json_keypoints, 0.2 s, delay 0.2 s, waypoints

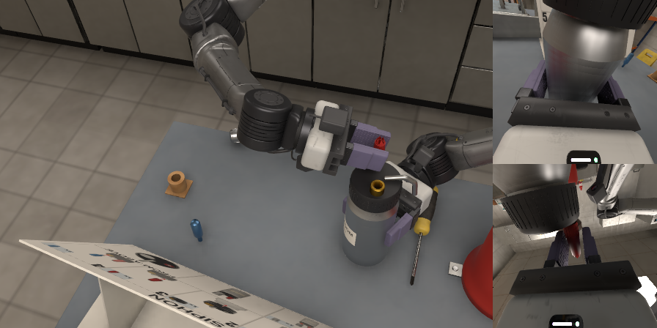R 582 -66 241, -8 98 -19, -100 -8 0, 26. L 605 -58 91, 88 -47 -1, -47 -88 0, 78. Camera 1090 -33 843, -56 -27 -78, -33 94 -9
{"right": {"points": [591.3, -183.0, 264.1, 605.0, -63.7, 241.4, 559.0, -67.4, 241.3]}, "left": {"points": [498.6, -2.4, 92.3, 581.7, -102.0, 91.0, 627.7, -14.9, 91.1]}}

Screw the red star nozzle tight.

{"right": {"points": [616.2, -160.0, 307.6, 603.5, -56.2, 244.4, 560.2, -71.7, 244.3]}, "left": {"points": [499.4, -2.2, 93.8, 585.2, -96.5, 91.2, 625.5, -20.5, 90.9]}}
